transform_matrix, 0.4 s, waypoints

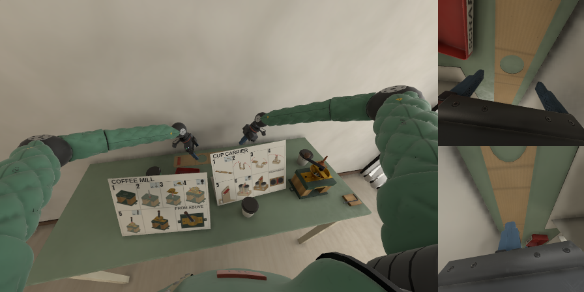R 837 -267 122, 4 51 -86, -98 -13 -12, 0. L 834 36 87, 2 -39 -92, 100 -4 4, 110. Base. Camera 149 -14 799, 70 -10 -70, -14 -99 0
right matrix: 0.175 -0.984 0.042 0.837 -0.853 -0.130 0.506 -0.267 -0.492 -0.125 -0.861 0.122; gripper: 0.000
left matrix: 0.052 0.998 0.020 0.834 0.921 -0.040 -0.387 0.036 -0.385 0.039 -0.922 0.087; gripper: 0.110
base: 0.000 0.000 0.000

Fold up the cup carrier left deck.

right matrix: 0.006 -1.000 -0.003 0.847 -0.849 -0.007 0.528 -0.254 -0.528 -0.001 -0.849 0.086; gripper: 0.001
left matrix: 0.004 1.000 -0.002 0.837 0.926 -0.004 -0.378 0.034 -0.378 0.000 -0.926 0.046
